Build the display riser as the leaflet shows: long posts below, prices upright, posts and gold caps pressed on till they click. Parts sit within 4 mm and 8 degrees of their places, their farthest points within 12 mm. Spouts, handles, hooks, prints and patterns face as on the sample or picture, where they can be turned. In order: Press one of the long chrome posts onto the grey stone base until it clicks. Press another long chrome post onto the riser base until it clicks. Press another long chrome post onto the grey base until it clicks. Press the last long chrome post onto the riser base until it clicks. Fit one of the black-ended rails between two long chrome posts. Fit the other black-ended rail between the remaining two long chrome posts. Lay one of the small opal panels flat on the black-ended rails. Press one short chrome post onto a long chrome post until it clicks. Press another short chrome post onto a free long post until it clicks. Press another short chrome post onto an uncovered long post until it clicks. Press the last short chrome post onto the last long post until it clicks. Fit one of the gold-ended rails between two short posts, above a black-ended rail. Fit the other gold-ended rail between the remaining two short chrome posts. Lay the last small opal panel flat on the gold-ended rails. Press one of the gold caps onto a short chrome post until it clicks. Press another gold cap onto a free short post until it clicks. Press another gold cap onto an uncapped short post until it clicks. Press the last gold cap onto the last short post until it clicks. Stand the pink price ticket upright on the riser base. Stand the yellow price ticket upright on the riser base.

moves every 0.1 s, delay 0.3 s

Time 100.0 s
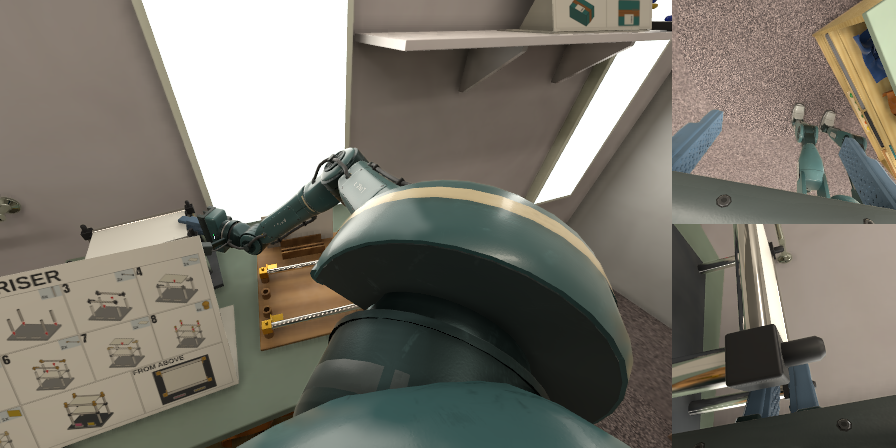C538 R402608389404500529500400500014e510559360 L380572197500600500543500590110e418527132 E436538

hold
R506500499
R513500496
R524500493
R533499492
R540497496
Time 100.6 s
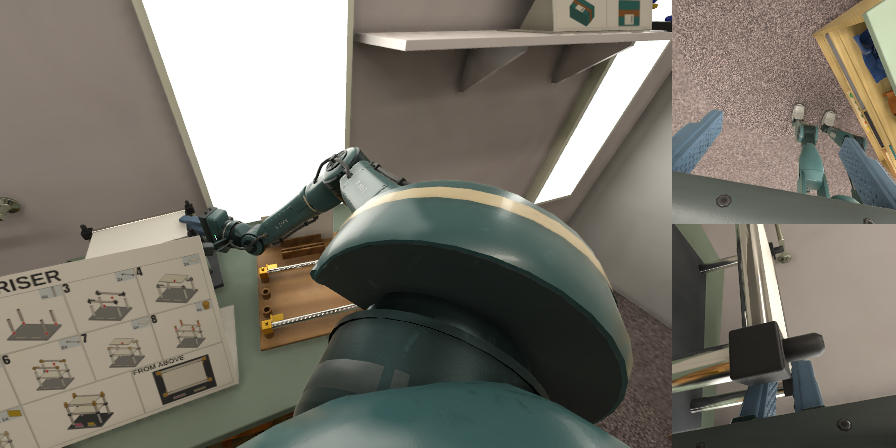C538 R405608388404500529500400500014e513558360 L380572197500600500543500590110e418527132 E436538

R542493502
R544488512
R544484519
R543484521
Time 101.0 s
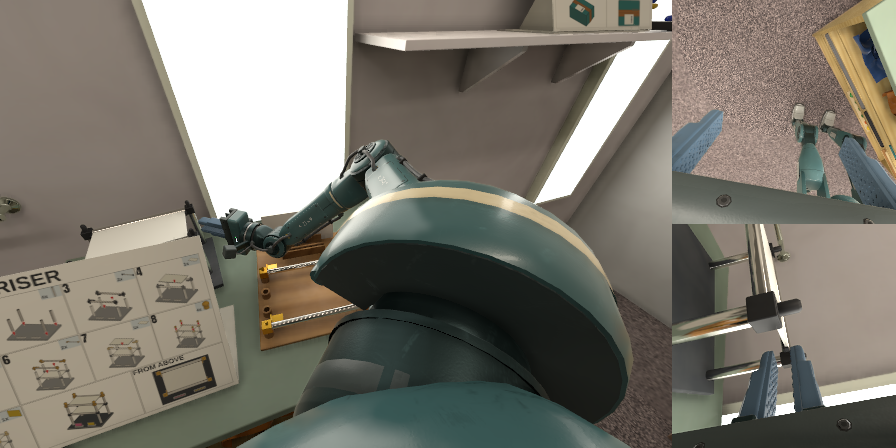C538 R421607387404500529500400500014e528554362 L380572197500600500543500590110e418527132 E436538

R539486520
R529489516
R517493510
R508497505
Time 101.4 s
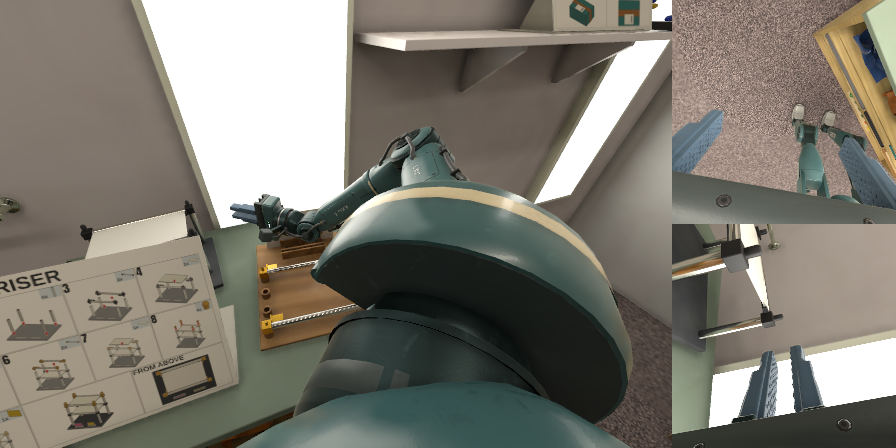C538 R440600395404500529500400500014e544549360 L380572197500600500543500590110e418527132 E436538

hold
hold
R499500500
hold
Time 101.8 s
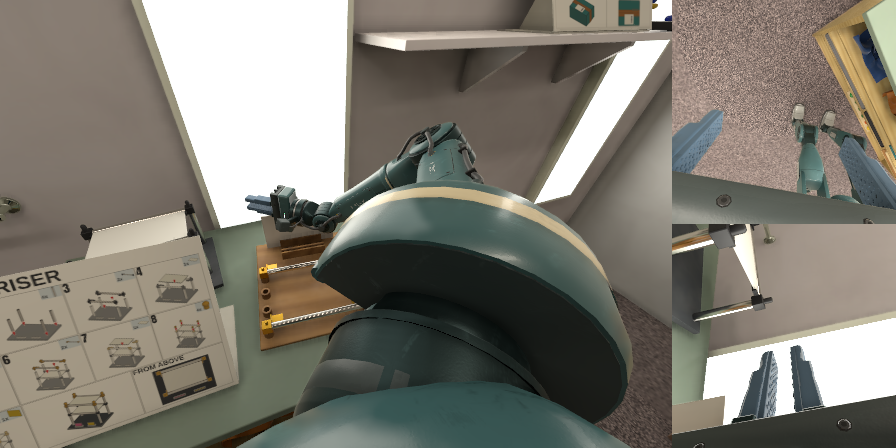C538 R445598398404500529500400500014e548547359 L380572197500600500543500590110e418527132 E436538

hold
hold
R499500500
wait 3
B502502500
B507508500
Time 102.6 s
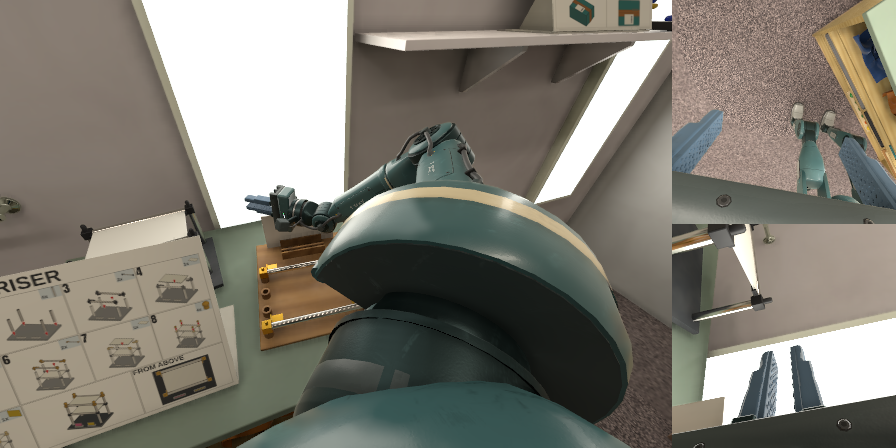C538 R445598398404500529500400500014e548547359 L380572197500600500543500590110e418527132 E436538

B514515500
B521522500
B527528501
B529531501
B529531500
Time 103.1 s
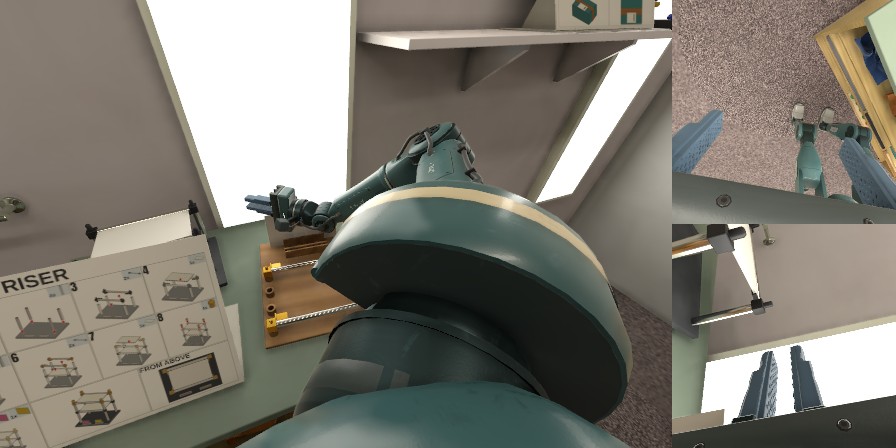C538 R444598398404500529500400500014e546547358 L380572197500600500543500590110e415527131 E436538

B527529500
B523524501
B518518501
B511511500
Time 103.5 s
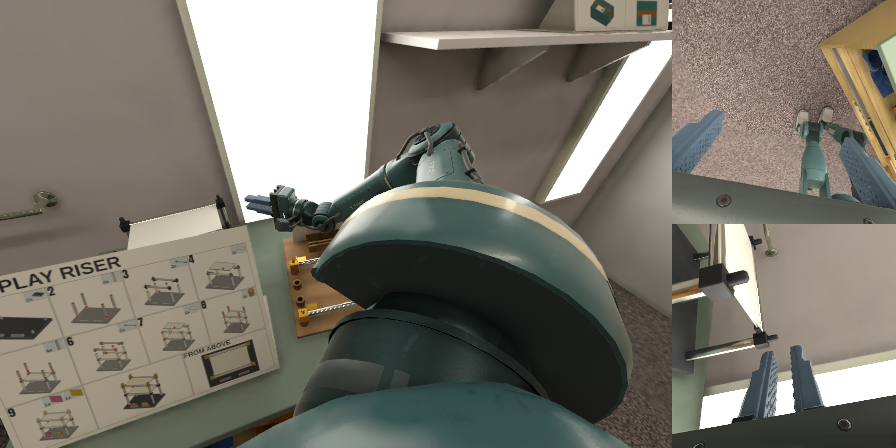C538 R445598398404500529500400500014e546547358 L380572197500600500543500590110e416527131 E436538

hold
hold
R502493501 B500500500
R502487501499501500500
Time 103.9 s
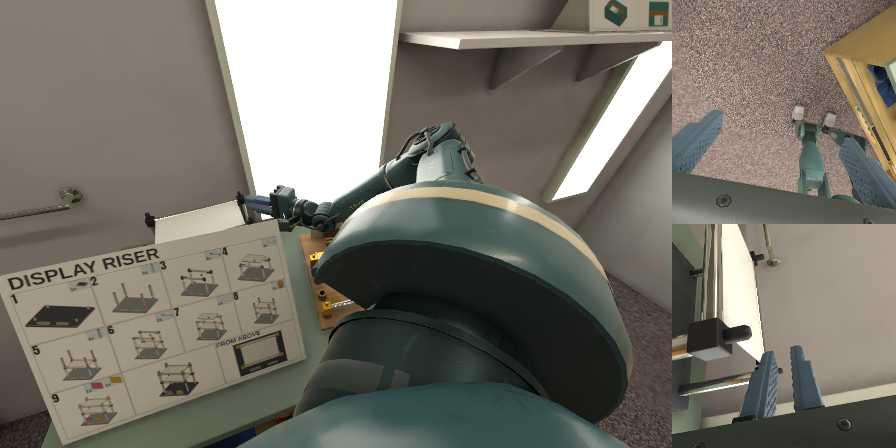C538 R445598398404500529500400500014e549547359 L380572197500600500543500590110e418527132 E436538

R508482505496503499500
R520481513493506497500
R536489523488511496500
R548500529484515495515
